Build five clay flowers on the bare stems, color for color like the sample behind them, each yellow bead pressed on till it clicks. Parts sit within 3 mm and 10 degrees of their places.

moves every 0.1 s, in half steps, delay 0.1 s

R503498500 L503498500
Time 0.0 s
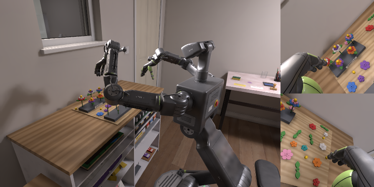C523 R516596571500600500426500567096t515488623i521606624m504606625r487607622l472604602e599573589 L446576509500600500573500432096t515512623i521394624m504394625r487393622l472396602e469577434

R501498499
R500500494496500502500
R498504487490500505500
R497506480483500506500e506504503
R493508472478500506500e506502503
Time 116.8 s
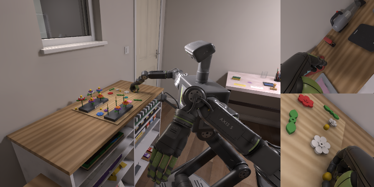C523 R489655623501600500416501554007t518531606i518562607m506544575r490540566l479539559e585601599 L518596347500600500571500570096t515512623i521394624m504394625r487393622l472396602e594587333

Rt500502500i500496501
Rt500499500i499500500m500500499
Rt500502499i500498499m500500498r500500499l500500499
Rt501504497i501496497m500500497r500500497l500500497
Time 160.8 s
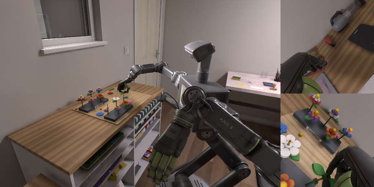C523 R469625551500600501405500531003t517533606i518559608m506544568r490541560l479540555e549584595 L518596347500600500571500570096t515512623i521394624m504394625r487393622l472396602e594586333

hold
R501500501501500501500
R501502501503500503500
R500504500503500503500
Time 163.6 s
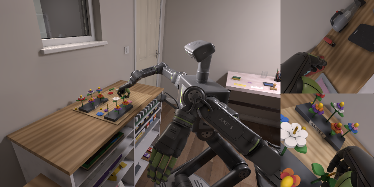C523 R469635551499600503405498531011t518529607i518565608m506544569r490542560l478540554e549586595 L518596347500600500571500570096t515512623i521394624m504394625r487393622l472396602e594586333

Rm500500503
Rm500500502r500500502
Rl500500502
R500498500m500500501
R500490500r500499501
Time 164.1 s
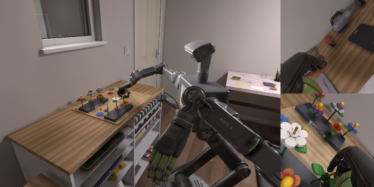C523 R469635551499600503405498531011t518529607i517566608m506544574r490541565l479539559e549586595 L518596347500600500571500570096t515512623i521394624m504394625r487393622l472396602e594586333

R500478500t499494500i499505500
R496462496500496500500t498487501i499512500r500499501e499484499
R490448490500490500500t498488501
R478448479500480500500t499493500i499507499
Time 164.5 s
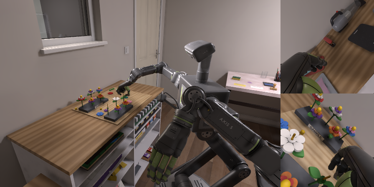C523 R468629550498600503404498529024t516520607i517574608m506544574r490540566l479539560e549584595 L518596347500600500571500570096t515512623i521394624m504394625r487393622l472396602e594586333

R467456471500472500500
R458464466499466499500
R456470465499464499500
R456476465500462500500
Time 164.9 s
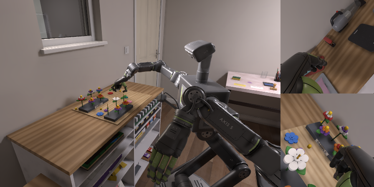C523 R461620544499600502400499508030t516516607i516578607m506544574r490540566l479539560e544581593 L518596347500600500571500570096t515512623i521394624m504394625r487393622l472396602e594586333

R458480466500462500500
R458484466499464501500
R458484466499464501500
R458486466500464500500e462484473
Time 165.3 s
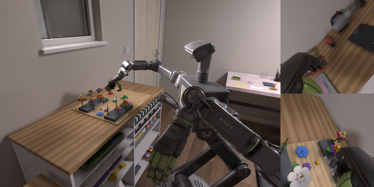C523 R451616536499600501402499481030t516516607i516578607m506544574r490540566l479539560e536578588 L518596347500600500571500570096t515512623i521394624m504394625r487393622l472396602e594586333

R456488465499464499500
R456488465499464501500
R458490466499464501500
R458492466500464500500
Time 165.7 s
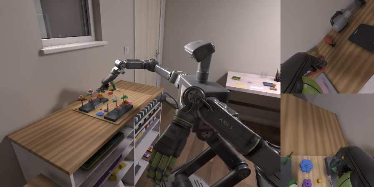C523 R442614528499600501411500455030t516516607i516578607m506544574r490540566l479539560e527576582 L518596346500600500571500570096t515512623i521394624m504394625r487393622l472396602e594586333

R458492466501462499500
R459494467500464500500
R462496467500466500500
R468500473500470500500
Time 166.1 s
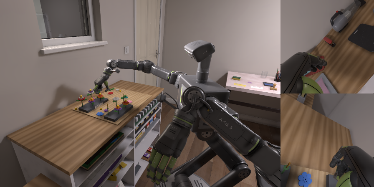C523 R433613521501600500426501433030t516516607i516578607m506544574r490540566l479539560e517577572 L518596346500600500571500570096t515512623i521394624m504394625r487393622l472396602e594586333

R475500477500476503500
R484504488500484503500
R491504495500490500500
R497502500
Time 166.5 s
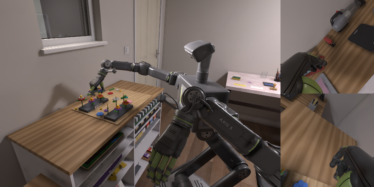C523 R427614516501600501438501421030t516516607i516578607m506544574r490540566l479539560e509579562 L518596346500600500571500570096t515512623i521394624m504394625r487393622l472396602e594586333

R500498500
hold
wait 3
R503498503
R504498504
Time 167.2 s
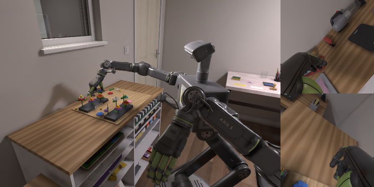C523 R427614516501600501439501421030t516516607i516578607m506544574r490540566l479539560e509579561 L518596346500600500571500570096t515512623i521394624m504394625r487393622l472396602e594586333

hold
hold
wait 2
R504496501 B501500500
R508496500 B503499500
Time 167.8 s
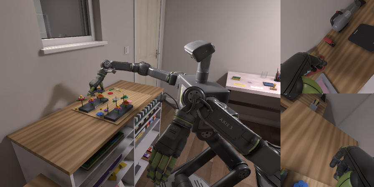C523 R427614516501600501439501421030t516516607i516578607m506544574r490540566l479539560e509579562 L518596346500600500571500570096t515512623i521394624m504394625r487393622l472396602e594586333

R511498500 B504498500
R511500500 B506498500
R516500501 B507498500
R518498498e513492515 B508497500
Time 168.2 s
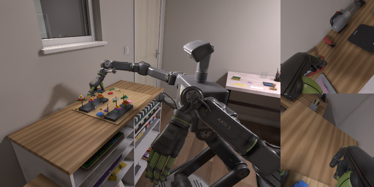C523 R428614516501600501439501421030t516516607i516578607m506544574r490540566l479539560e508579564 L516596347500600500571500570096t515512623i521394624m504394625r487393622l472396602e593586333

R521498495 B509496500
R524496495 B510496500
R525498496 B511496500
R528500496 B512496500
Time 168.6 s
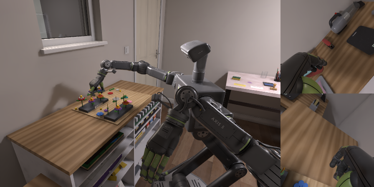C523 R428614516500600501438501421030t516516607i516578607m506544574r490540566l479539560e507577568 L512596348500600500571500570096t515512623i521394624m504394625r487393622l472396602e588587334

R530498495 B513495500
R530498495 B514495500
R531498493 B515494500
R534498493 B515494501
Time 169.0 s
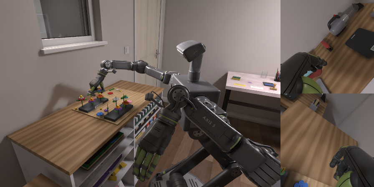C523 R428614516500600501438501421030t516516607i516578607m506544574r490540566l479539560e504578574 L506596349500600500571500570096t515512623i521394624m504394625r487393622l472396602e583587336

R534498493 B515494501
R534498493 B516495500
R535498492 B516495500
R535498492 B516494500
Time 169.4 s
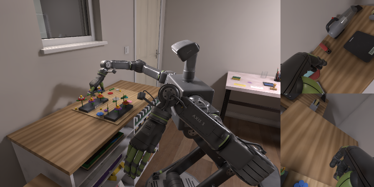C523 R428614516500600501438501421030t516516607i516578607m506544574r490540566l479539560e501578579 L500596351500600500571500571096t515512623i521394624m504394625r487393622l472396602e576587337

R535498492e515494514 B516494500
R534498493e513494512 B516494500
R532498495e513498512 B515494500
R532498492e512500511 B515494500
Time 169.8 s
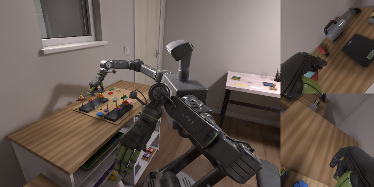C523 R427614516500600501438501421030t516516607i516578607m506544574r490540566l479539560e497577584 L493596353500600500571500571096t515512623i521394624m504394625r487393622l472396602e569586339

R532498495e514496511 B514495500
R531496493 B514496500
R528498493 B513496500
R525496494 B512495500
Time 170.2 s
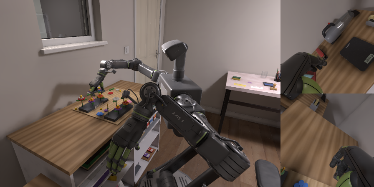C523 R428614516500600501438501421030t516516607i516578607m506544574r490540566l479539560e494576588 L486596355500600500571500571096t515512623i521394624m504394625r487393622l472396602e562587341

R524498495 B511496500
R524498498 B510496500
R520498497 B508497500
R517498497 B507497501
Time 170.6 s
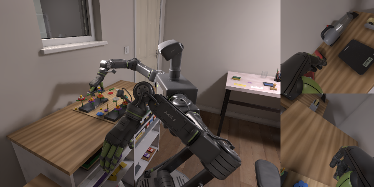C523 R427614516500600501438501421030t516516607i516578607m506544574r490540566l479539560e490577591 L481596356500600500571500571096t515512623i521394624m504394625r487393622l472396602e557587342

R516498498 B506498500
R513498498 B505498500
R508498500 B504499500
hold
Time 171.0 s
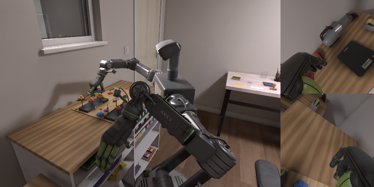C523 R427614516500600501438501421030t516516607i516578607m506544574r490540566l479539560e489577593 L479596357500600500571500571096t515512623i521394624m504394625r487393622l472396602e555587343

hold
hold
hold
R501502501500498500500
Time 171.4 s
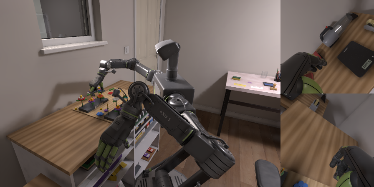C523 R427614516500600501439501421030t516516607i516578607m506544574r490540566l479539560e488577593 L478596357500600500571500571096t515512623i521394624m504394625r487393622l472396602e554587343

R501506501500494500500
R501512501500486500500
R500520503500480500500
R500528503500474500500
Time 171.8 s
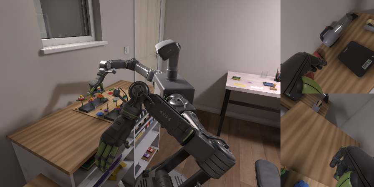C523 R427616516500600501443501418030t516516607i516578607m506544574r490540566l479539560e488578593 L478596357500600500571500571096t515512623i521394624m504394625r487393622l472396602e554587343

R501534501499468501500
R501536501499466501500
R501538501500464500500
R501538501500464500500
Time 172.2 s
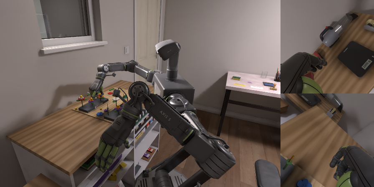C523 R427624516500600500465500406030t516516607i516578607m506544574r490540566l479539560e485583592 L478596357500600500571500571096t515512623i521394624m504394625r487393622l472396602e554587343

R501540501500464500500
R503538503500464500500
R503538503500464500500e484512485
R503540503500464500500 Le500500500
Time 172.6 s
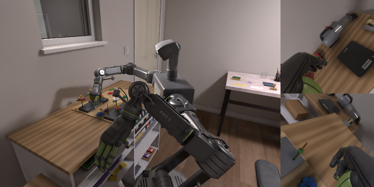C523 R427631516500600501489501401030t516516607i516578607m506544574r490540566l479539560e483587590 L478596357500600500571500571096t515512623i521394624m504394625r487393622l472396602e554587343

R501540501500464500500
R501538501499464501500
R503542503500466500500
R501534501500470500500
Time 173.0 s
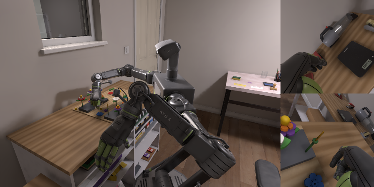C523 R428640516500600500515500401030t516516607i516578607m506544574r490540566l479539560e478589586 L478596357500600500571500571096t515512623i521394624m504394625r487393622l472396602e554587343

R501530501501476501500
R501522501501484501500
R503514503500492500500
R501506501
